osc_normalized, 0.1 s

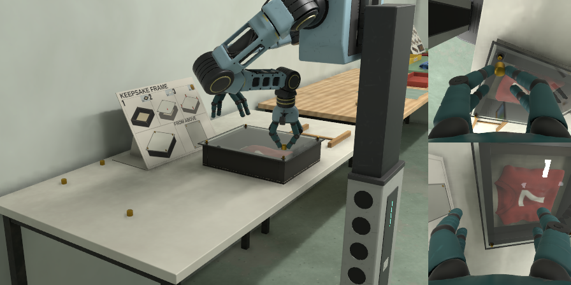R 489 -99 972, -16 0 -99, -99 0 16, 112, tips 18 -66 131, 19 66 131, -19 66 131, -19 -66 131. L 197 17 939, 6 -17 -98, 94 34 0, 13, tips 18 15 131, 19 -15 132, -19 -26 131, -19 26 131. Base. Camera -553 1505 1446, 55 -78 -30, -82 -57 0

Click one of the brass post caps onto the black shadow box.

[0.000, 0.000, 0.000, 0.000, 0.000, 0.000, -1.00, 0.000, 0.000, 0.000, 0.000, 0.000, 0.000, 0.000, 0.000, 0.000, 0.000, 0.000, 0.000, -0.003, 0.015, -0.023, 0.006, 0.005, 0.000, 1.00, 0.000, 0.000, 0.000, 0.000, 0.000, 0.000, 0.000, 0.000, 0.000, 0.000, 0.000, 0.000, 0.000, 0.000, 0.000]
